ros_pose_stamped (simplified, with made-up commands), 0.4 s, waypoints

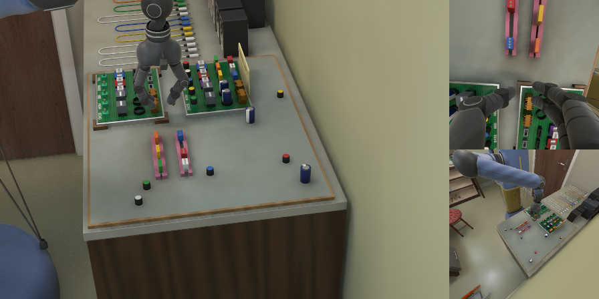R 690 -81 86, -4 0 -100, -99 -16 4, 29, tips 0 -27 177, 15 25 178, -15 25 178. Base. Camera 878 -1714 1112, -1 81 -59, 100 0 -3
pose: {position: {x: 0.6902, y: -0.0812, z: 0.0857}, orientation: {x: 0.762, y: -0.647, z: -0.017, w: 0.014}}
gripper: {position: 0.0293}
thumb: {thumb_x: 0.0000, thumb_y: -0.0268, thumb_z: 0.1769}
index: {index_x: 0.0152, index_y: 0.0250, index_z: 0.1781}
middle: {middle_x: -0.0152, middle_y: 0.0249, middle_z: 0.1782}
base: {forward: 0.0000, left: 0.0000, turn_left: 0.000}

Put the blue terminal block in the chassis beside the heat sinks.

pose: {position: {x: 0.7348, y: -0.1598, z: 0.0770}, orientation: {x: 0.758, y: -0.652, z: -0.002, w: 0.005}}
thumb: {thumb_x: 0.0000, thumb_y: -0.0268, thumb_z: 0.1770}
index: {index_x: 0.0152, index_y: 0.0249, index_z: 0.1780}
middle: {middle_x: -0.0152, middle_y: 0.0246, middle_z: 0.1782}
base: {forward: 0.0000, left: 0.0001, turn_left: 0.000}
